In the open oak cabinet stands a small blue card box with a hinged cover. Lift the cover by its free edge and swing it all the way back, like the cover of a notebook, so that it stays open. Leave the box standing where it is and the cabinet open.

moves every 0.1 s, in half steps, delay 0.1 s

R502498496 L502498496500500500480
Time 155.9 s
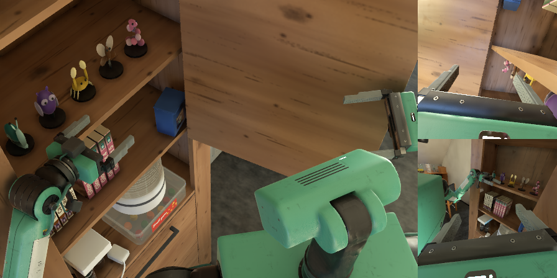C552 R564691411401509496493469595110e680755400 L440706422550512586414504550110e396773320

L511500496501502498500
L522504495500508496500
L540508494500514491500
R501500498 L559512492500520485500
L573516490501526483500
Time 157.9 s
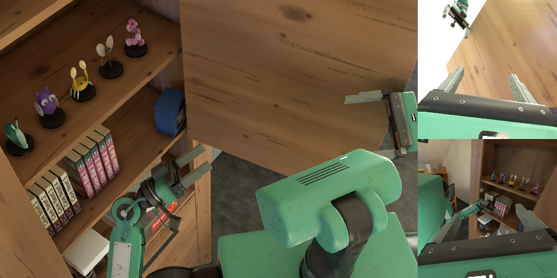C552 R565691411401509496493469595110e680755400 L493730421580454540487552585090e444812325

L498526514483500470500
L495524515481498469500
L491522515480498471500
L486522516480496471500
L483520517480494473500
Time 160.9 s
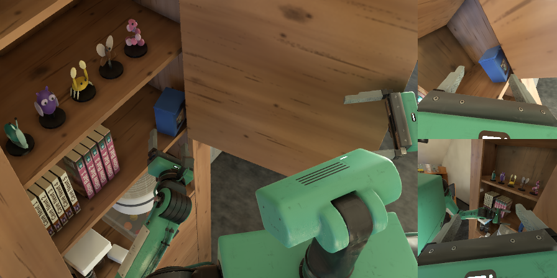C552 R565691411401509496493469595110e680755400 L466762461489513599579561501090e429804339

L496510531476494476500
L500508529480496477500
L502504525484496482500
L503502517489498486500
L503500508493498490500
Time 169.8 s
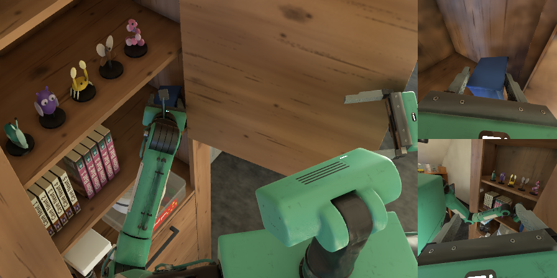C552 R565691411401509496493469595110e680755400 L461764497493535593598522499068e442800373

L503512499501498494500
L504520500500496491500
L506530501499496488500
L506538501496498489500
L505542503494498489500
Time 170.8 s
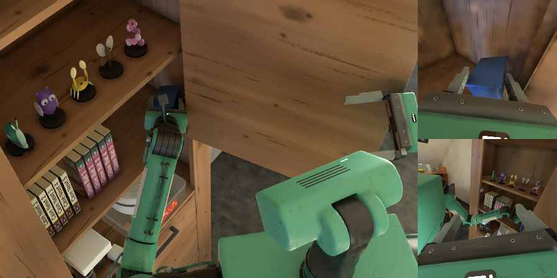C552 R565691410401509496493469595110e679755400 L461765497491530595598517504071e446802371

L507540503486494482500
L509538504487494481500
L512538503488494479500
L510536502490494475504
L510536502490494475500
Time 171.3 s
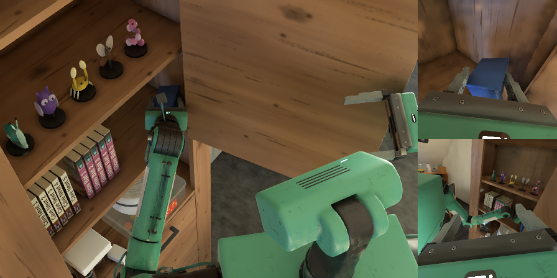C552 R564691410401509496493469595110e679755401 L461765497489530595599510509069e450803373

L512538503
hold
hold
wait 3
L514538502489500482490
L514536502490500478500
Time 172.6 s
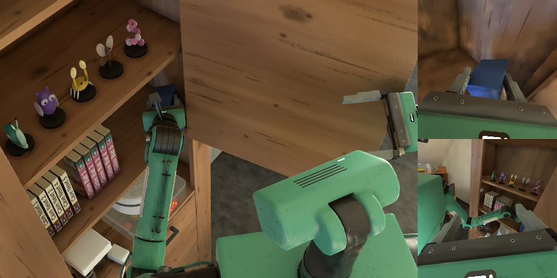C552 R564691410401510496493469595110e680755401 L459764498487531594599499514065e454804373

L531526499491498467506
L533524500494500466500
L535522501495500464500
L535522501495500463500
L537520502497500463500
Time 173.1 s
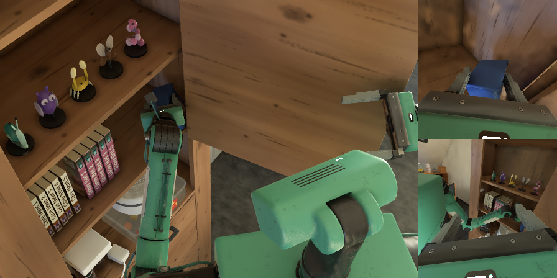C552 R563691410401510496493469595110e680755400 L458765498485533593598491519067e457805374

hold
hold
hold
L530534503491506482500
hold
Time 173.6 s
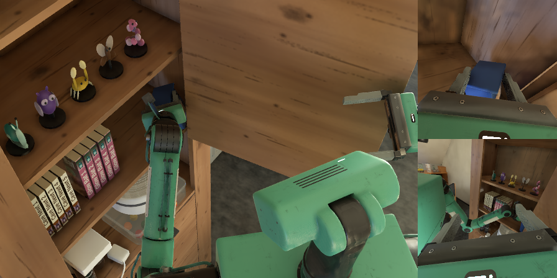C552 R564691410401510496493469595110e680755400 L459763498486531594596482520065e460805374

hold
L527534504491510491500
L526532501493514497500
R505500503 L524528500495518502500
L521526497495520506500
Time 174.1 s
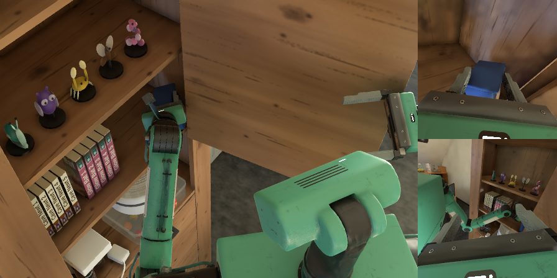C552 R564691410401510496493469595110e680755401 L459763497489530595597484517064e458805374

L518522495498522510500
L514520493499524513500
L512516493499524513500
L508512493499522513500
L504506491499520511500
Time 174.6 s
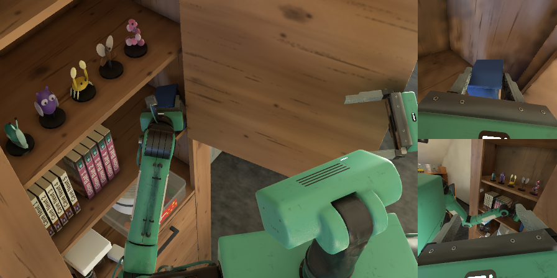C552 R565691411401509496493469595110e680755401 L461763496502527596600500498062e444803369

L502502492498518508500
L499498493498516508500
L497494492500514509500
L497494492501508507500
hold
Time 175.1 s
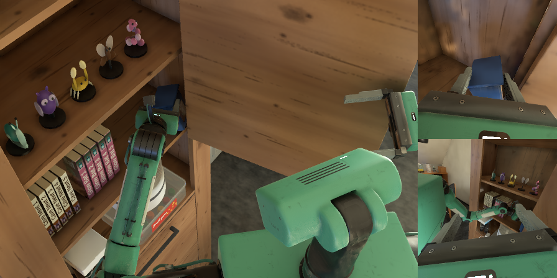C552 R565691411401509496493469595110e680755401 L461763495513528595598509484061e433799367

R500500496
hold
hold
hold
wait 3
L501498498500500500518
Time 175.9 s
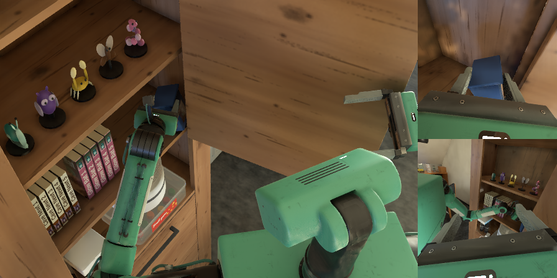C552 R565691411401509496493469595110e680755400 L461763495513528595598510484061e433799367

hold
hold
L499500497
L494500499500502496500
L488500501499504488500
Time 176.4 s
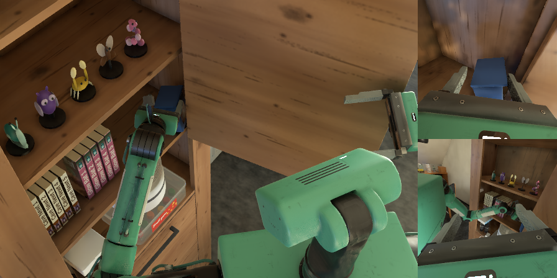C552 R565691411401509496493469595110e680755400 L461763495513528595598510484079e433799367

L486504502498504481500
L493512501495502478500
L497522501492500474500
L497528501489498473500
L498532499487496472500
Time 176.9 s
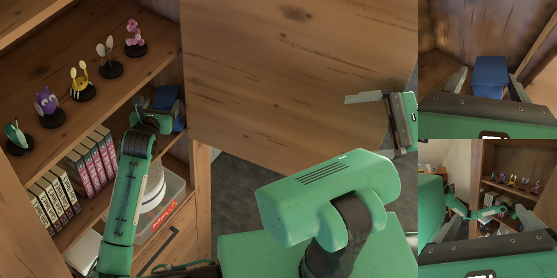C552 R565691411401509496493469595110e680755400 L459766496521529594598489482079e434800366

L503532499484496473500
L505528498486496478500
L505520498491496487500
L504514497494498493500
hold
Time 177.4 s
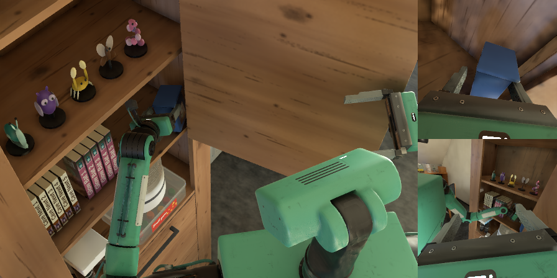C552 R565691411401509496493469595110e680755400 L460774496524535591594469487079e438802366

L499500497
hold
hold
hold
L497508505500504513500
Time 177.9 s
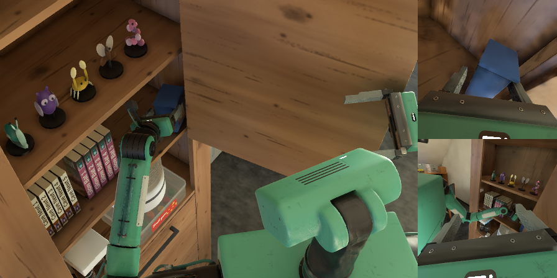C552 R565691411401509496493469595110e680755400 L461774496524535591594468487079e438802366

L497518512502510529500
L496524514500512533500
L496522509499510530500
L497520505499510526500
L501518507497508521500
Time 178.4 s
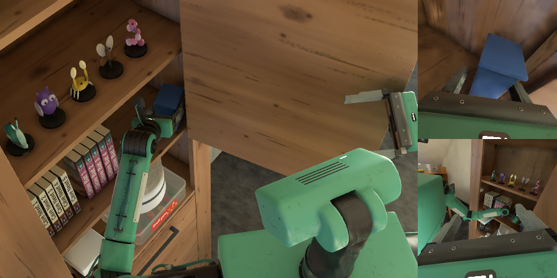C552 R565691411401509496493469595110e680755400 L460779499522540589597489480079e433798367

L501514507499506513500
L500510504499504506500
L502504501
hold
L499498497
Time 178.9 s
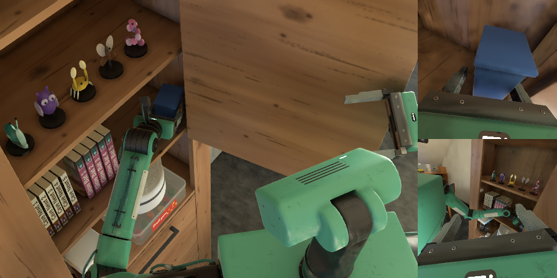C552 R565691411401509496493469595110e680755400 L460783501522544587597500476079e431796369

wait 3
R499496497
R499492497e497494501 Le504494502
R499484497e497486501 Le505488498
R500476496e497478501 L499500497e507482494
R498470495e497474501 Le506478492
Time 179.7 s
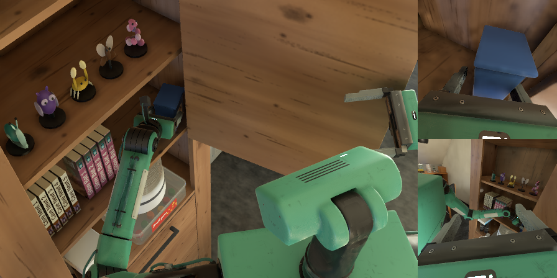C552 R565689411401509496493469595110e680752400 L460782501522544587597500476079e431794368

R498466495e497468501 Le506474492
R499462497e497464501 Le506470492
R499460497e497462501 Le506468492
R499458497e497462501 Le508468493
R499462497e497464501 L500498496e508470493
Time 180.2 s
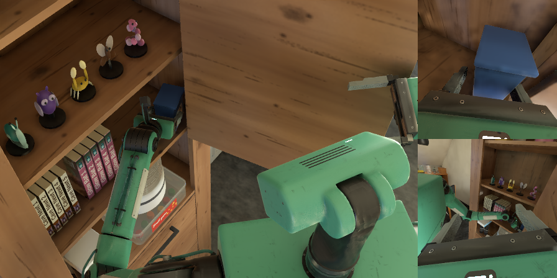C552 R565679411401509496493469595110e680742400 L460783501522544587597500476079e433786365

R499464497e498468499 Le507470494
R500470496e497472501 Le504474497
R500474496e499478502 L501498498e503480499
R499482497e499484502 Le504486502
R499488497
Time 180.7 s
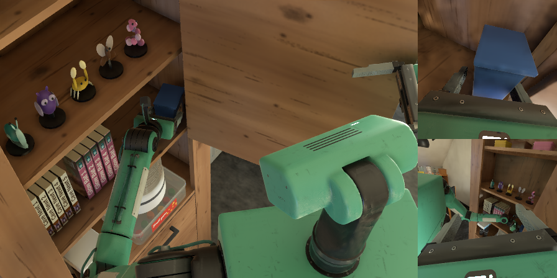C552 R565671411401509496493469595110e680734400 L460783501522544587597500476079e434780363

hold
hold
hold
R506512492497496501460 L499496497500500500471
R516530485496490500460
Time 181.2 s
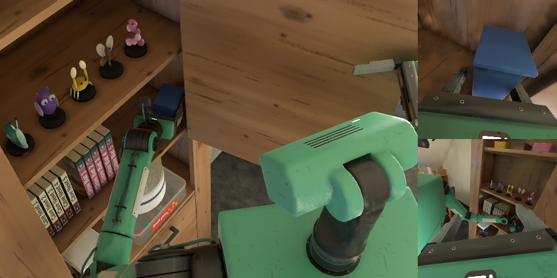C552 R565671410401509495492469595108e680736399 L460783501522544587597500476069e434780363

R525552479491482500460
R533568471488476501460
R536580466484474501460
R534588461479474501460
R526590459477474502471
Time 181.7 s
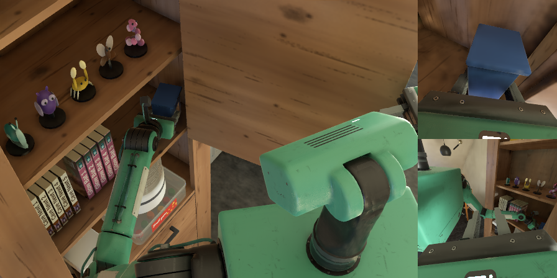C552 R574690404404505474473481595007e674759382 L460783501522544587597500476060e434780363

R519592458475474502500 L498496495
R506588459473478501500 L496492489
R494584460471484500500 L493490481500498500500
R476584462467488500500 L491492472
R460578468467494500500 L488492464
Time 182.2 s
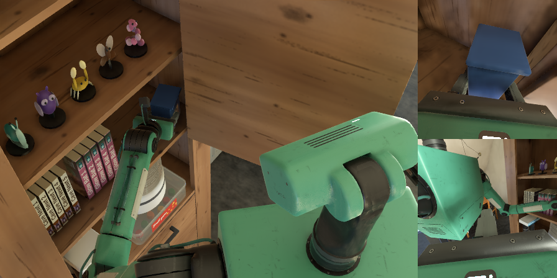C552 R574715394410493457457506590000e666774356 L459782498521544587597500476060e433781360

R442570477468500498500 L486496458
R429566487468506498500 L484496455502498501500
R419558499472512498500 L483498452
R412550509478516496500 L485498451
R407544519482518496500 L485498451501498498500
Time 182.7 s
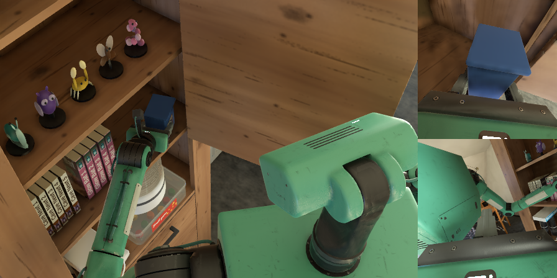C552 R557731391408483465461529587000e659780344 L456781487520544588597501477060e429782351

R408540527486520496500 L485498451
R408536536491522496500 L487498452
R407534543494524495500e432532517 L486498454
R411534549496526494500e429530520 L490498464
R413532554501526494500e429528524 L492498474500498500500
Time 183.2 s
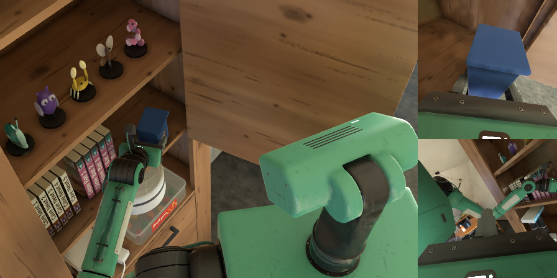C552 R529743401402484486481540590000e640790346 L452781475520544588598500478060e424781337

R417530560503524495500 L497502483
R419530566505524494500 L500506487
R422532567510524493500 L500502491
R423530570511524494500
R426530574511524494500
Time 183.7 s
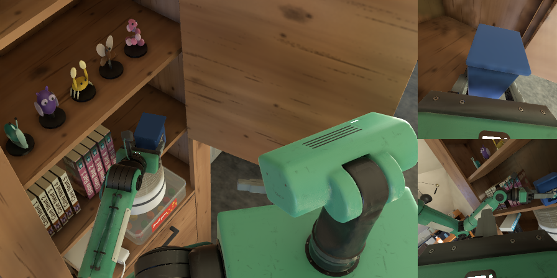C552 R507752418401489506501535594000e621796354 L451783472519544588598500479060e424781334

R429530577514524493500
R434528580517524492500e424504531
R436528580519522493500
R437530583519522493500
R441530585521522492500
